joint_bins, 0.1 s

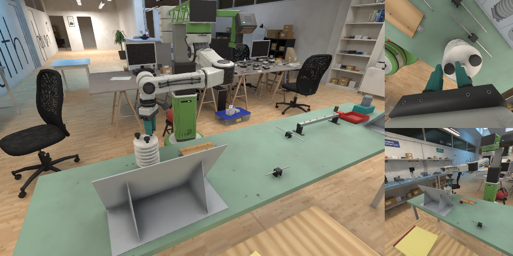R joints -6 83 93 93 -83 -86 32, 687 -330 195, -1 -1 -100, 87 -49 0, 31. Torso joints 509. Base. Camera 1511 -353 616, -86 23 -45, 26 97 0

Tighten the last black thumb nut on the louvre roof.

128 128 128 128 129 127 84 85 128 128 128 128
